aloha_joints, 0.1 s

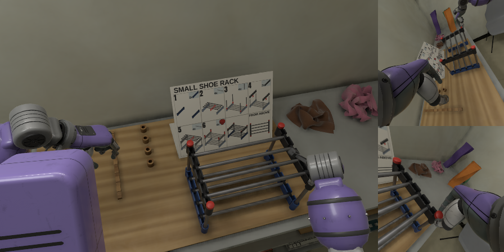R joints 138 111 -88 103 56 -89 53, 312 -656 231, 0 -1 -100, 39 -92 1, 12, tips 15 28 124, 15 64 126, 7 45 63, -10 43 56. L joints 126 23 -61 100 96 -84 11, 448 -54 354, 0 0 -100, -35 94 0, 22, tips 15 -21 124, 15 -73 126, 6 -43 74, -10 -41 66. Torso joints 388. Base. Camera 18 -150 982, 60 -19 -77, -26 -97 3
[2.203, 0.399, -1.057, 1.751, 1.670, -1.461, 0.199, 0.23, 0.015, -0.021, 0.124, 0.015, -0.073, 0.126, 0.006, -0.043, 0.074, -0.010, -0.041, 0.066, 2.410, 1.931, -1.532, 1.792, 0.980, -1.556, 0.918, 0.12, 0.015, 0.028, 0.124, 0.015, 0.064, 0.126, 0.007, 0.045, 0.063, -0.010, 0.043, 0.056, 0.388, 0.000, 0.000, 0.000]

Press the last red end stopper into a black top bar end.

[2.202, 0.400, -1.056, 1.752, 1.670, -1.460, 0.199, 0.23, 0.015, -0.021, 0.124, 0.015, -0.072, 0.126, 0.006, -0.044, 0.075, -0.010, -0.041, 0.066, 2.409, 1.924, -1.508, 1.796, 0.988, -1.571, 0.889, 0.15, 0.015, 0.026, 0.124, 0.015, 0.066, 0.126, 0.006, 0.045, 0.063, -0.010, 0.043, 0.056, 0.388, 0.000, 0.000, 0.000]
